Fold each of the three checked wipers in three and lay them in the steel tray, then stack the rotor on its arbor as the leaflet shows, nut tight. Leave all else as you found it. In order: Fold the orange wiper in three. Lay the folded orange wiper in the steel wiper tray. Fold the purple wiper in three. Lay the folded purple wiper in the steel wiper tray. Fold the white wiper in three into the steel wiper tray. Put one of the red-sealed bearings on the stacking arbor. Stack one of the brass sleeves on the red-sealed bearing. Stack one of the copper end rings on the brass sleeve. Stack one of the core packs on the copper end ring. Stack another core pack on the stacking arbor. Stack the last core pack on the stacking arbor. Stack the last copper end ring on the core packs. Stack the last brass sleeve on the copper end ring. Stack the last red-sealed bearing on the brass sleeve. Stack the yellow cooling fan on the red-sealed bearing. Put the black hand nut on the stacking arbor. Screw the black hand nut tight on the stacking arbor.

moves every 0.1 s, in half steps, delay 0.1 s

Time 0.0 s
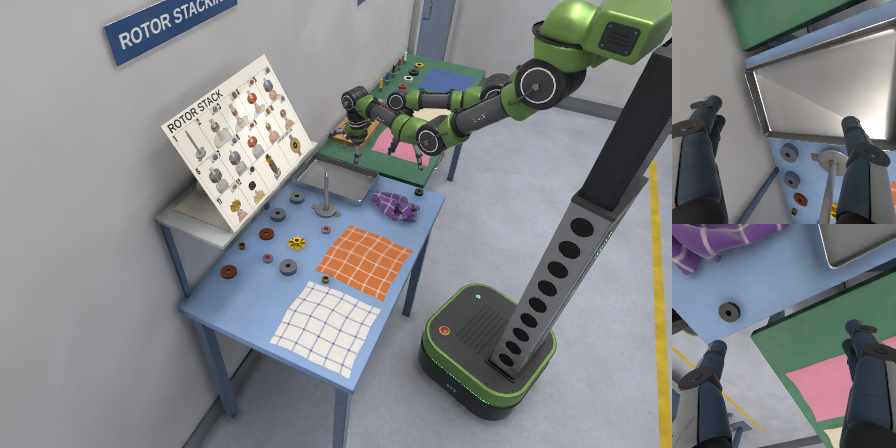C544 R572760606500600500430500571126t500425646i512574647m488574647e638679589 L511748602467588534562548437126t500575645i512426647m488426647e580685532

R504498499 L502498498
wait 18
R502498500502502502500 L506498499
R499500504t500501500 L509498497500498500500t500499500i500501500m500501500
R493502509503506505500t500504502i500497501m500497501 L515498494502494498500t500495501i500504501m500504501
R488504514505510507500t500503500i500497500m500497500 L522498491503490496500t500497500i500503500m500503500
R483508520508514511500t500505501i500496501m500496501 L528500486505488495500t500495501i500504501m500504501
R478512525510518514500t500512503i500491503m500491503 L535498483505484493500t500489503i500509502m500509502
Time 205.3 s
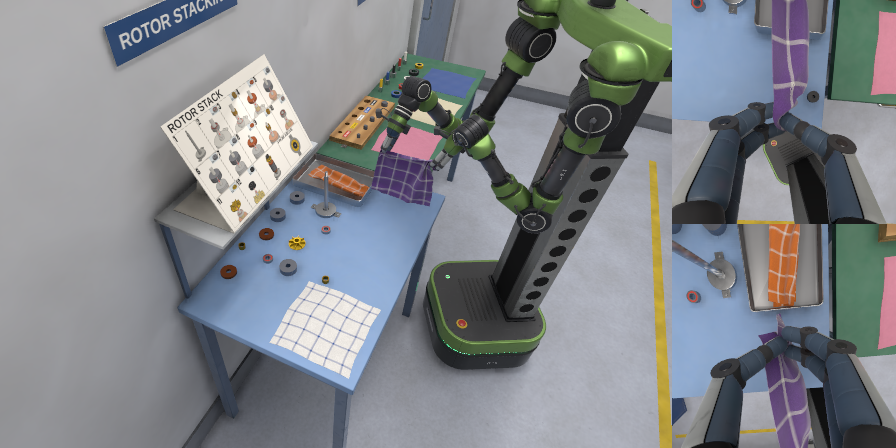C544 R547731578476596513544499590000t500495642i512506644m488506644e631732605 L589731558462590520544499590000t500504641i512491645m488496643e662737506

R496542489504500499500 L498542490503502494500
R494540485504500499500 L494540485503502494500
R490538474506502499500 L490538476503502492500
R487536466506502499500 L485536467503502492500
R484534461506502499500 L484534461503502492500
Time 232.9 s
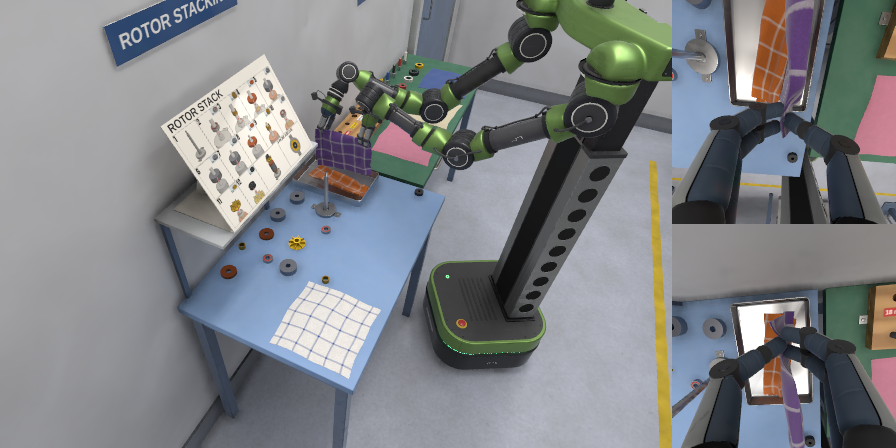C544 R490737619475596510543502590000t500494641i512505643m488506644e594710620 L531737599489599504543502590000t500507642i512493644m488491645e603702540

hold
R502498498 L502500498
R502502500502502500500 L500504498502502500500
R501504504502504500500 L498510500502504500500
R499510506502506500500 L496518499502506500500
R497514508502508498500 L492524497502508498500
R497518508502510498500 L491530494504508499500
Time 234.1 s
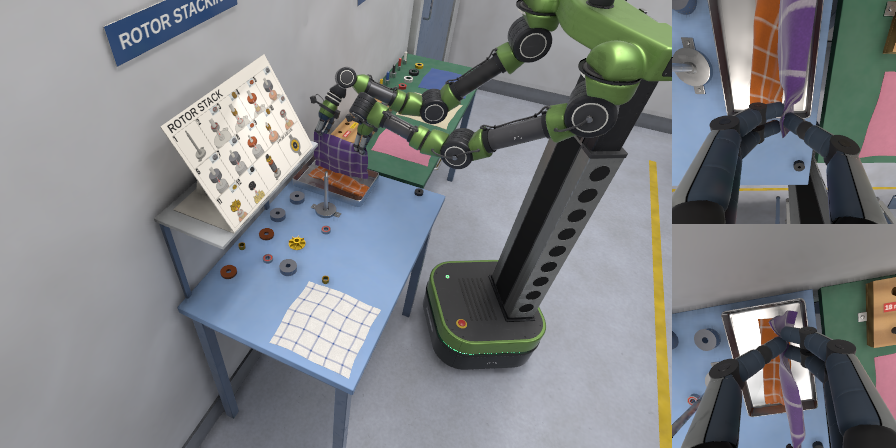C544 R489742620477596515550498586000t500494641i512505643m488506644e594710620 L528745598490599508550498587000t500507642i512493644m488491645e601700538

R489524470509504495500 L489526468509502495500
R487524466509502497500 L487524468507502495500
R487524468507502497500 L487522468507502497500
R487522468 L487522468505500497500
R487522468504500499500 L489522468504500499500
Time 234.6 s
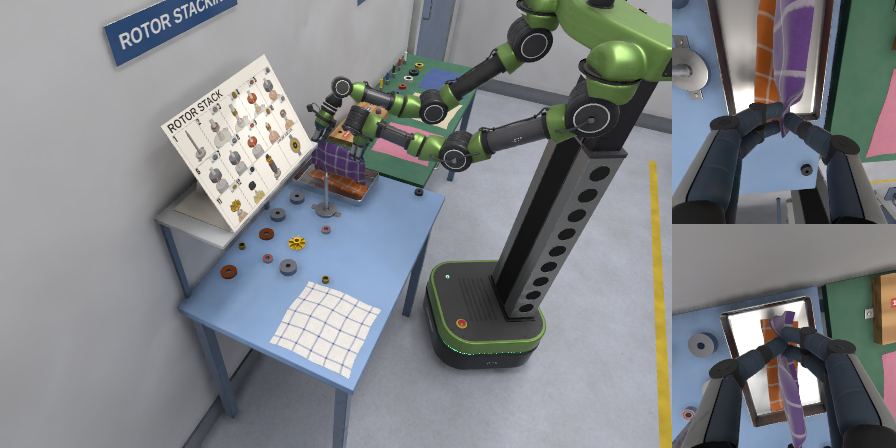C544 R486748615480596521553492584000t500494641i512505643m488506644e592708616 L525751592494599513552492585000t500507642i512493644m488491645e599700534

R489522470 L489524468
R491524470500500500500 L489526470
R491524470498500502500 L491528470498500502500
R490526472495500503500 L490526472495500503500
R490526474493498505500 L492526472493500505500
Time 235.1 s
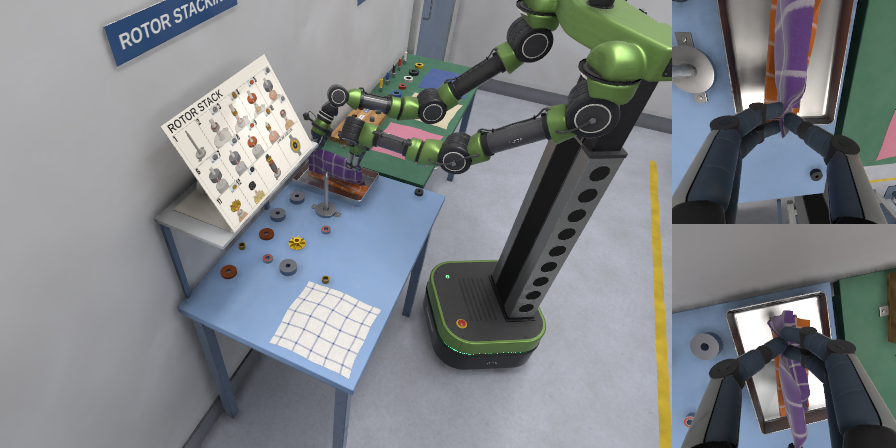C544 R483753609481596522553491584000t500494641i512505643m488506644e590706613 L522756586494599515552490585000t500507642i512493644m488491645e597700531

R492528476493498505500 L494524477491500505500
R495524479493496505500 L495522479491498505500
R497520483493496505500 L497518483493498505500
R498514488 L498512488
R499510492 L500508490497500504500
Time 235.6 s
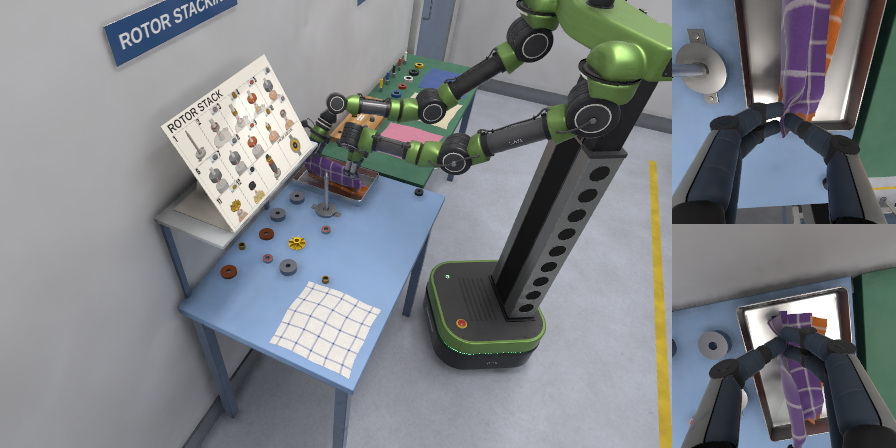C544 R481758605478596518552496585000t500494641i512505643m488506644e589705612 L520761582491599509551496586000t500507642i512493644m488491645e597700530

R501504494498500502500 L501504494498500502500
hold
L502498498
hold
hold
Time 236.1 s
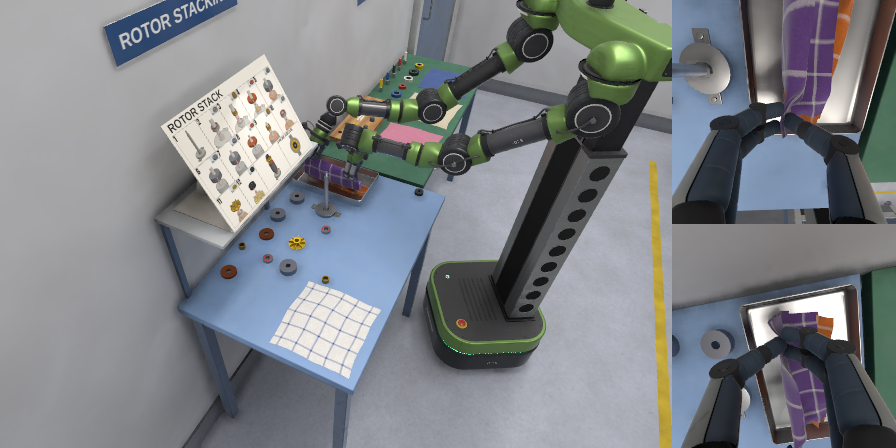C544 R480760604477596516552498586000t500494641i512505643m488506644e589705612 L520763581490599508551498586000t500507642i512493644m488491645e597700530

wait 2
R502498498498500502500
R502498498498498502500 L504498499498498502500
R502500498493496505500 L504500499493498505500
R502500498489494506500 L504500501489496506500
R502504498484492510500 L504504501484496510500
